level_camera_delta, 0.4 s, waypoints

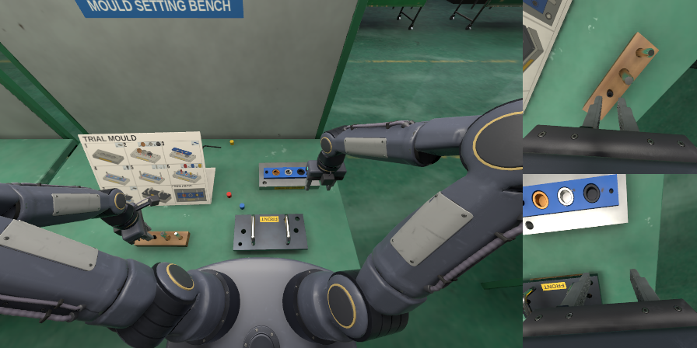R 200 580 359, 0 100 0, 100 0 0, 64. L -386 653 217, 0 100 0, 51 0 -86, 24. Base. Head 0 54. Camera 731, 0 81 58, 100 0 0

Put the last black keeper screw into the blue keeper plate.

R500500500500500500500 L501534501501501501500 B500500500 E499499
